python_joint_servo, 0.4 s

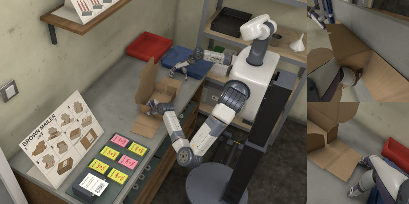R joints 9 45 -17 101 53 -58 8, 515 -285 18, -7 21 -98, 97 25 -1, 92, tips 15 -7 125, 19 100 125, 3 100 125, -12 101 122, -28 100 105. L joints 14 33 -40 110 24 -49 -58, 534 126 20, 73 21 -65, -10 97 20, 0, tips 17 -42 122, 20 -55 124, 4 -52 123, -12 -51 121, -28 -53 109. Torso joints 790. Base. Camera -48 1267 1346, 31 -65 -69, -88 -48 5
right.servo_j([0.159, 0.779, -0.295, 1.770, 0.927, -1.013, 0.144])
right.gripper.move(0.092)
right.move_thumb(0.015, -0.007, 0.125)
right.move_index(0.019, 0.100, 0.125)
right.move_middle(0.003, 0.100, 0.125)
right.move_ring(-0.012, 0.101, 0.122)
right.move_little(-0.028, 0.100, 0.105)
left.servo_j([0.249, 0.581, -0.695, 1.914, 0.413, -0.847, -1.008])
left.gripper.move(0.000)
left.move_thumb(0.017, -0.042, 0.122)
left.move_index(0.020, -0.055, 0.124)
left.move_middle(0.004, -0.052, 0.123)
left.move_ring(-0.012, -0.051, 0.121)
left.move_little(-0.028, -0.053, 0.109)
torso.move(0.790)
base.move(0.000, 0.000, 0.000)

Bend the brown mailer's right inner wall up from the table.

right.servo_j([0.135, 0.727, -0.157, 1.528, 1.533, -1.002, -0.175])
right.move_index(0.024, 0.100, 0.125)
right.move_middle(0.004, 0.100, 0.125)
left.servo_j([0.215, 0.585, -0.695, 1.887, 0.373, -0.775, -1.020])
left.move_thumb(0.018, -0.062, 0.112)
left.move_index(0.020, -0.043, 0.119)
left.move_middle(0.005, -0.046, 0.121)
torso.move(0.789)
